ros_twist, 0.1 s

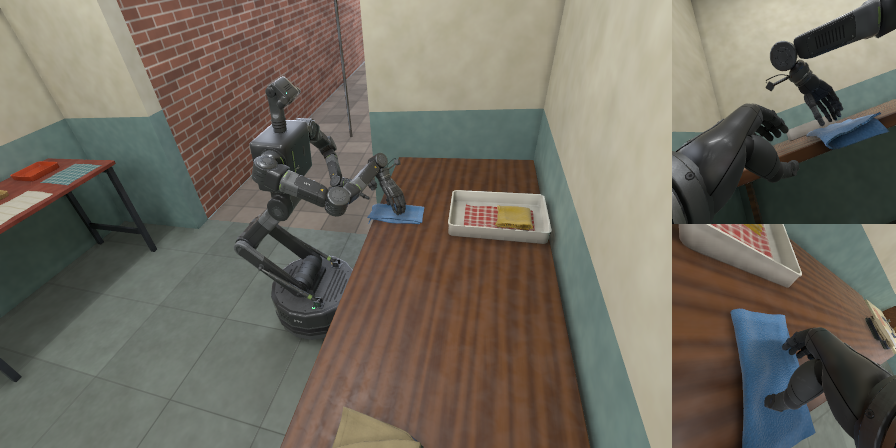R 526 -2 38, -3 -5 -100, 78 -62 0, 79, tips 15 -1 124, 21 94 126, 4 94 125, -13 94 122, -28 96 107. L 368 136 21, 81 -40 -43, -47 -1 -88, 48, tips 15 -15 124, 21 -78 125, 4 -79 125, -12 -79 122, -27 -81 109. Base. Camera 826 -1386 986, -33 75 -58, 94 31 -13

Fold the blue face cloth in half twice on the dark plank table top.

right_twist: {linear: {x: -0.009, y: 0.003, z: -0.025}, angular: {x: 0.00, y: 0.00, z: 0.00}}
right_gripper: {position: 0.079}
right_thumb: {thumb_x: 0.000, thumb_y: 0.000, thumb_z: 0.000}
right_index: {index_x: 0.000, index_y: 0.000, index_z: 0.000}
right_middle: {middle_x: 0.000, middle_y: 0.000, middle_z: 0.000}
right_ring: {ring_x: 0.000, ring_y: 0.000, ring_z: 0.000}
right_little: {little_x: 0.000, little_y: 0.000, little_z: 0.000}
left_twist: {linear: {x: 0.000, y: 0.000, z: 0.000}, angular: {x: 0.00, y: 0.00, z: 0.00}}
left_gripper: {position: 0.048}
left_thumb: {thumb_x: 0.000, thumb_y: 0.000, thumb_z: 0.000}
left_index: {index_x: 0.000, index_y: 0.000, index_z: 0.000}
left_middle: {middle_x: 0.000, middle_y: 0.000, middle_z: 0.000}
left_ring: {ring_x: 0.000, ring_y: 0.000, ring_z: 0.000}
left_little: {little_x: 0.000, little_y: 0.000, little_z: 0.000}
cmd_vel: {linear: {x: 0.000, y: 0.000}, angular: {z: 0.00}}
